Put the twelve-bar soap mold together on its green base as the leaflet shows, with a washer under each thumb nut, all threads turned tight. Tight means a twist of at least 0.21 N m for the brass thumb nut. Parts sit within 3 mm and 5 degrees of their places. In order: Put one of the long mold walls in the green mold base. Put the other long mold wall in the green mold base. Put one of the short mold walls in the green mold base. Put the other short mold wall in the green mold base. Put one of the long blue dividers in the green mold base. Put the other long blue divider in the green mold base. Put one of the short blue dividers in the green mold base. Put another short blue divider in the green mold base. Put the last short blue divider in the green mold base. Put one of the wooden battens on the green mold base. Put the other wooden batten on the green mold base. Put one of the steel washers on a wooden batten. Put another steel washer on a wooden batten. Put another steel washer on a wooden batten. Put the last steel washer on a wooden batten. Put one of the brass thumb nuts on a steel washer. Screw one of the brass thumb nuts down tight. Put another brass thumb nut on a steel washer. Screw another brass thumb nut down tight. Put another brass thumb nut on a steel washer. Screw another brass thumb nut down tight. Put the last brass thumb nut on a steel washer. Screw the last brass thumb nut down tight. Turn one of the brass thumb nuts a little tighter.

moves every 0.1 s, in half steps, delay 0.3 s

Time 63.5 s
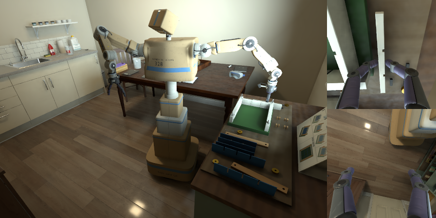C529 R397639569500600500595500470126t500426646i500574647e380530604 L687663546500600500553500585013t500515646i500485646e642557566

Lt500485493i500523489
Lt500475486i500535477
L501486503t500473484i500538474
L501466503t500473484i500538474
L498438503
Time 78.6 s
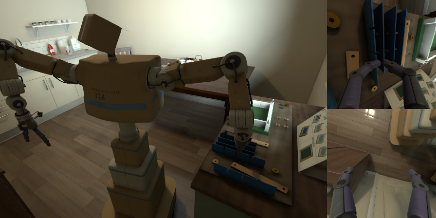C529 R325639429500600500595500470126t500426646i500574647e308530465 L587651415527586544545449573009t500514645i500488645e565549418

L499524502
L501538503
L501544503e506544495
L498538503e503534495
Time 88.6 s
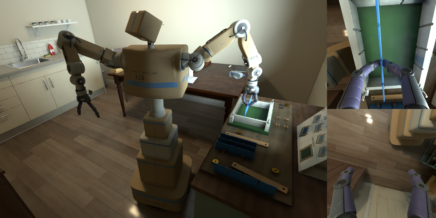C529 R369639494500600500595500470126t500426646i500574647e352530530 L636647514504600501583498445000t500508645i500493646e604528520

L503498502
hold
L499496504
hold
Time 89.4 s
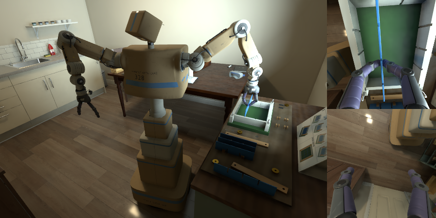C529 R369639494500600500595500470126t500426646i500574647e352530530 L636646514503600501583498445000t500508645i500493646e604528520

L499512502
L499528502
L501534503
L501532503
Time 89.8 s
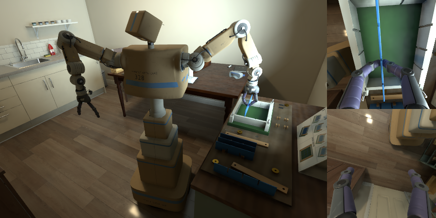C529 R369639494500600500595500470126t500426646i500574647e352530530 L636647514504600501583498445000t500508645i500493646e604528520

L499526502
L498516503
L498506503
hold
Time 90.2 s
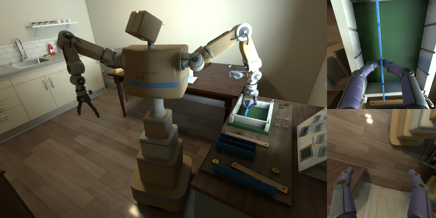C529 R369639494500600500595500470126t500426646i500574647e352530530 L636654514503600501583498445000t500508645i500493646e608534519

hold
hold
Lt500493497i500511495
Lt500501500i500501500
Lt500502500i500498500
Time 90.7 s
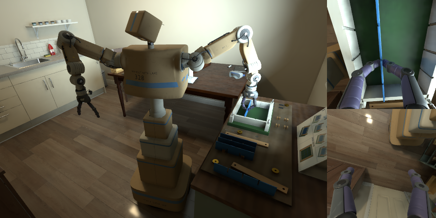C529 R369639494500600500595500470126t500426646i500574647e352530530 L636656514504600501583498445000t500508645i500492646e608535519

Lt500504500i500496500
Lt500508500i500491500
Lt500509500i500491500
Lt500505501
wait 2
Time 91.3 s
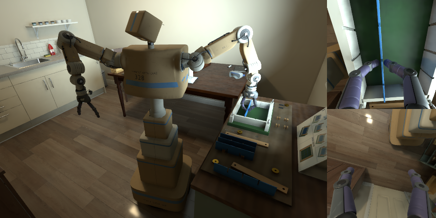C529 R369639494500600500595500470126t500426646i500574647e352530530 L636656514504600501583498445015t500517645i500485646e608535519

L499496502
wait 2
L501486503
L501468503
L498456503
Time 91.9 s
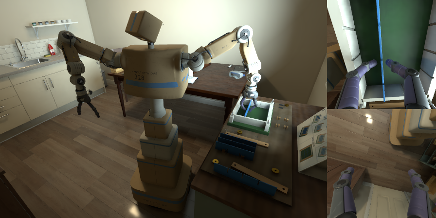C529 R369639494500600500595500470126t500426646i500574647e352530530 L636656514504600501583498445020t500518646i500482646e608535519

L499456502
L492456487499492502500
L480452465499476502500
L469462443500462500500
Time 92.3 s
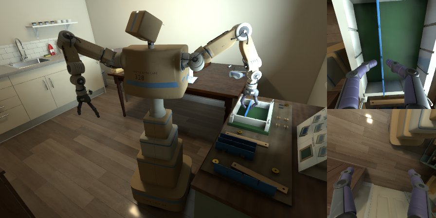C529 R369639494500600500595500470126t500426646i500574647e352530530 L636650514504600502583498445020t500518646i500482646e605529520

L464486429500456500500
L461506422499452502500
L461518422499450502500
L461524422499450502500
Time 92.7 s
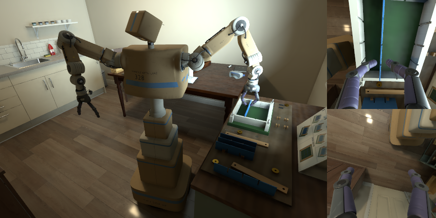C529 R369639494500600500595500470126t500426646i500574647e352530530 L632642505503600502593498462020t500518646i500482646e601523517

L463526426497452501500
L466526433497456501500
L472526449497466501500
L481520468497478501500
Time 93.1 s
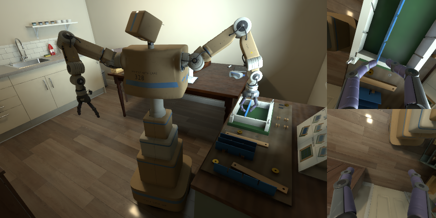C529 R369639494500600500595500470126t500426646i500574647e352530530 L623646489502600503600499497020t500518646i500482646e605528510

L492508487
L498500499500498500500
hold
hold
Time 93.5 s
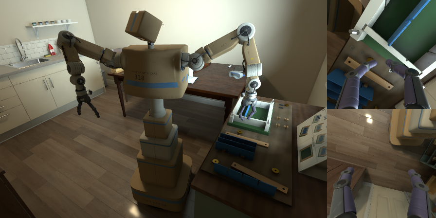C529 R369639494500600500595500470126t500426646i500574647e351530530 L618651479501600501598499519020t500518646i500482646e608533506

B502500500
B507499500
B515498500
B524497500
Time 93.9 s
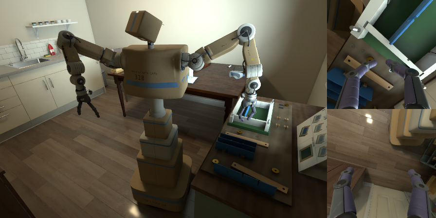C529 R369639494500600500595500470126t500426646i500574647e351530530 L618651479501600502598499519020t500518646i500482646e608534506

L497496498 B531497500
B537496500
B543495500
B548494500
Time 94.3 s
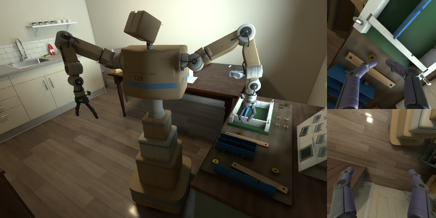C529 R366639488500600500595500470126t500426646i500574647e348530521 L615651472501600502598499519020t500518646i500482646e604534497

B550494500
B550494500
B551494500
B549495500
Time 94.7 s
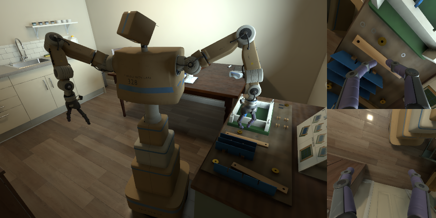C529 R358639470500600500595500470126t500426646i500574647e340530503 L607651455501600502598499519020t500518646i500482646e596534480

B544495500
B540495500
B534496500
B527497499
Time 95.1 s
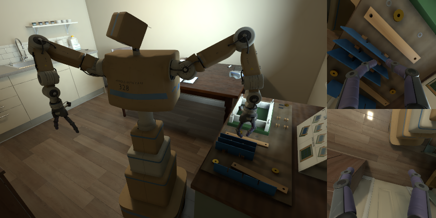C529 R350639451500600500595500470126t500426646i500574647e332530485 L599651435501600502598499519020t500518646i500482646e588533461

B520498499
B512499500
hold
hold
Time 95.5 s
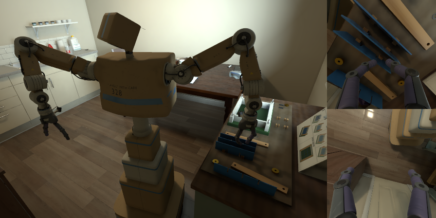C529 R344639439500600500595500470126t500426646i500574647e327530474 L593651423501600502598499519020t500518646i500482646e583533450

hold
hold
hold
L489496480500488500500
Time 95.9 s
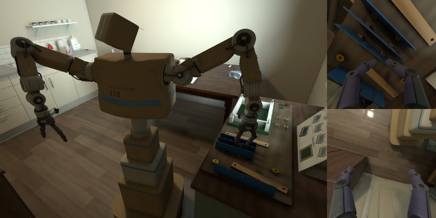C529 R344639437500600500595500470126t500426646i500574647e326530473 L593651421501600502598499519020t500518646i500482646e582533449

L478496461500474500500
L468496440498462499500
L463498426498454499500
L460498420497450501500
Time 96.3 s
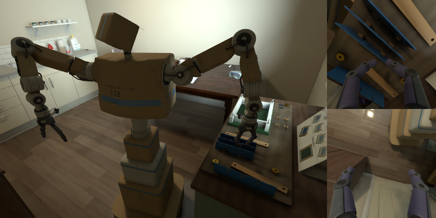C529 R343639437500600500595500470126t500426646i500574647e326530473 L591651418500600502597499524020t500518646i500482646e583535447

L459496421497450501500
L459496421498450499500
L461496422500450500500
L465498430497456501500
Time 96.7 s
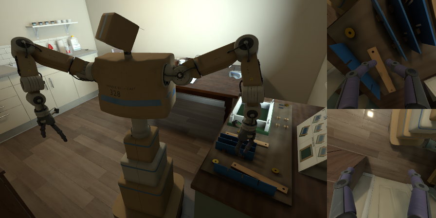C529 R343639437500600500595500470126t500426646i500574647e326530473 L584651402500600501584500555020t500518646i500482646e585542439

L472498449497468501500
L485496473498482499500
hold
L499496502
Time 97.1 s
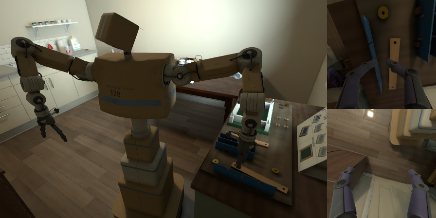C529 R343639437500600500595500470126t500426646i500574647e326530473 L576651387500600500561500579020t500518646i500482646e586554431

hold
L498500503500500500500
L499512502
L500524500
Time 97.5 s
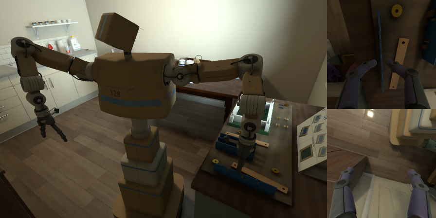C529 R343639437500600500595500470126t500426646i500574647e326530473 L575651384500600500557500582020t500518646i500482646e586556431

L499532502
L501534503
L499528504
L498518503
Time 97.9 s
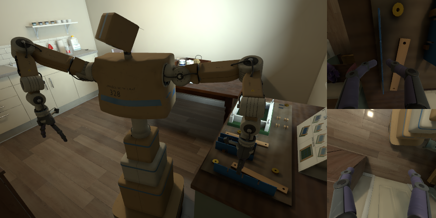C529 R343639437500600500595500470126t500426646i500574647e326530473 L575655384500600500557500582020t500518646i500482646e586559429

L499506502
hold
hold
hold
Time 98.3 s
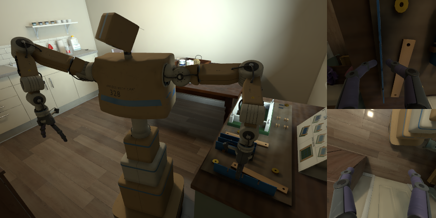C529 R343639437500600500595500470126t500426646i500574647e326530473 L575661384500600500557500582020t500518646i500482646e587562428

Lt500495500i500504500
hold
Lt500495500i500504500
Lt500495500i500504500
Lt500495500i500504500
Lt500495500i500504500
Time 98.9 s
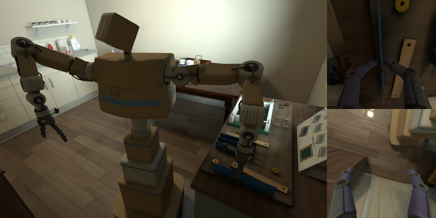C529 R343639437500600500595500470126t500426646i500574647e326530473 L575661384500600500557500582012t500514646i500485646e587562428

Lt500495500i500504500
Li500504500
L499488504t500497498i500504498
L499470504t500492496i500513494
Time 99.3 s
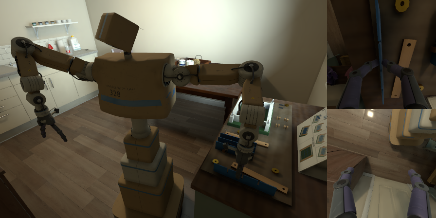C529 R343639437500600500595500470126t500426646i500574647e326530473 L575661384500600500557500582003t500508646i500489646e587562428

L499450502t500486492i500521489
L499434502t500485492i500522488
L499430502t500485492i500522489
L501428503e495456511
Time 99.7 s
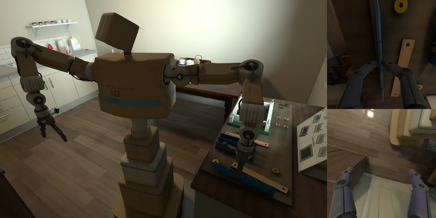C529 R344639437500600500595500470126t500426646i500574647e326530473 L575657384500600500557500582000t500506646i500490646e586558429

L501442503e493458507
L498470503
hold
hold
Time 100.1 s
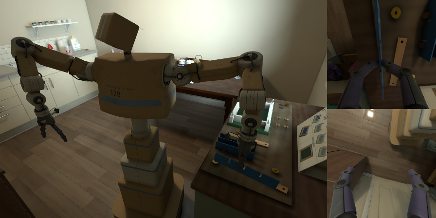C529 R343639437500600500595500470126t500426646i500574647e326530473 L575643384500600500557500582000t500505645i500491646e585549432

hold
B497500500
B489501500
B477502500
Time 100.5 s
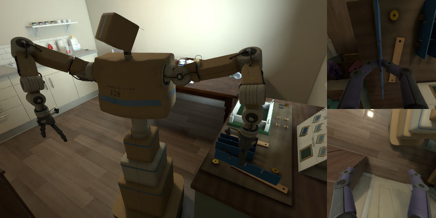C529 R343639437500600500595500470126t500426646i500574647e326530473 L575641384500600500557500582000t500505645i500491646e585549432

B465503500
B454504500
B445505500
B439505500
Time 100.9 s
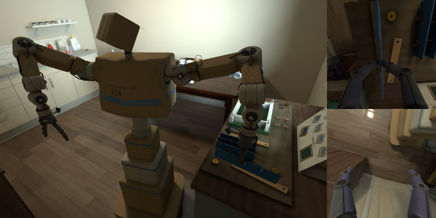C529 R346639443500600500595500470126t500426646i500574647e329530482 L577641390500600500557500582000t500505645i500491646e589548441

B436505500
L499498502 B434505500
B436505499
B439505499
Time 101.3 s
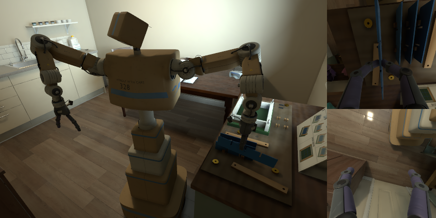C529 R355639465500600500595500470126t500426646i500574647e339530505 L586641412500600500557500582000t500505645i500491646e598549464

B447505500
L498498499500498500500 B455504500
B466503500
L496496499500500500500 B478502500
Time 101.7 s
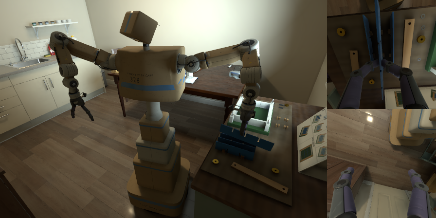C529 R365639491500600500595500470126t500426646i500574647e349530528 L596641437500600500557500582000t500505645i500491646e608549487

B490501500
hold
hold
hold
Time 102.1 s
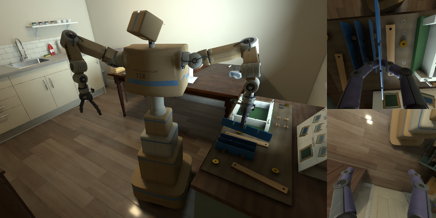C529 R370639503500600500595500470126t500426646i500574647e353530538 L601641449500600500556500583000t500505645i500491646e612549497

L501496506
hold
hold
hold
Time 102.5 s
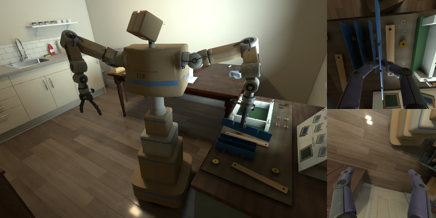C529 R370639502500600500595500470126t500426646i500574647e353530538 L601641449500600500557500582000t500505645i500491646e612549497

L514486522500514500500
L531476543498528499500
L549464563497540501500
L559460574499548502500
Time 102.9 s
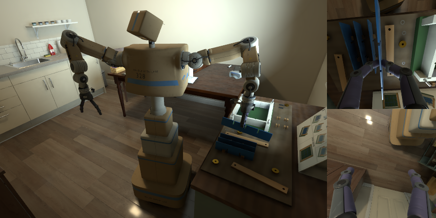C529 R370639502500600500595500470126t500426646i500574647e353530538 L601641449500600500557500582000t500505645i500491646e611547498

L563462582499554502500
L563472582499554502500
L567484582499556502500
L567494582498558499500
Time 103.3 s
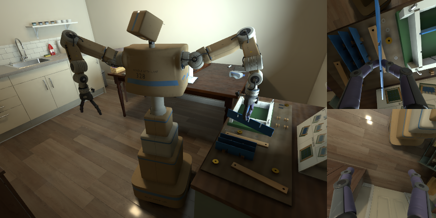C529 R370639502500600500595500470126t500426646i500574647e353530538 L612634462499600499579501561000t500505645i500491646e609534512

L568498585498560499500
L568498585500558500500
L570498586499558502500
L567498582499558502500
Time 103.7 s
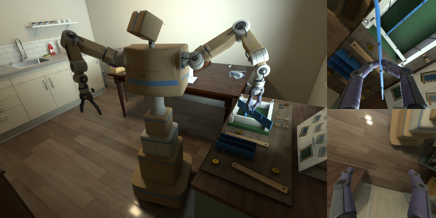C529 R370639502500600500595500470126t500426646i500574647e353530538 L626632479498600498597503524000t500505645i500491646e606529522

L566498584500558500500
L566502581500558500500
L562518576500554500500
L554534566500546500500
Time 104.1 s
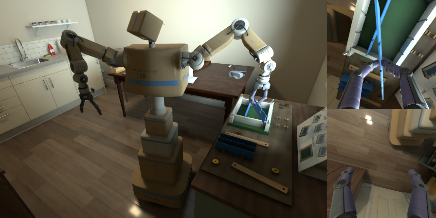C529 R370639502500600500595500470126t500426646i500574647e353530538 L641632496495600498598504482000t500505645i500491646e606528525

L532532541500528500500
L512518518
L498504503501502498500
hold
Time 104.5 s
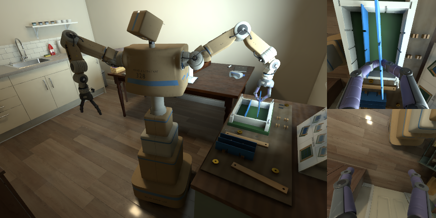C529 R370639502500600500595500470126t500426646i500574647e353530538 L654638511494600500586505449000t500505645i500491646e610535524

hold
hold
L502510504491500503500
L504520505485500504500
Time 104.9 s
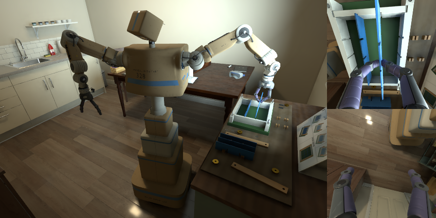C529 R370639502500600500595500470126t500426646i500574647e353530538 L654639512495600501584505447000t500505645i500491646e610535524

L504514505488500504500
hold
hold
L496498502
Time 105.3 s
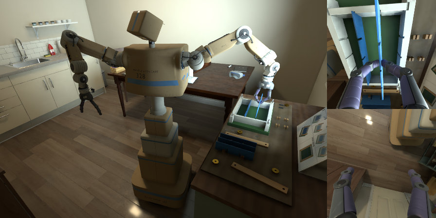C529 R370639502500600500595500470126t500426646i500574647e353530538 L655642512492600494584503446000t500505645i500491646e611539527

hold
hold
L498500503
L498504503
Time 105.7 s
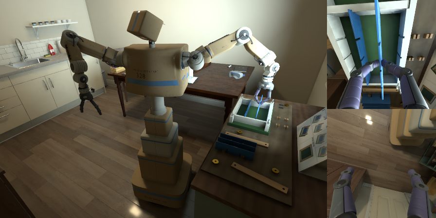C529 R370639502500600500595500470126t500426646i500574647e353530538 L655642512492599493584503446000t500505645i500491646e611539527

L499508502
L499508502
L499506502
L499502502
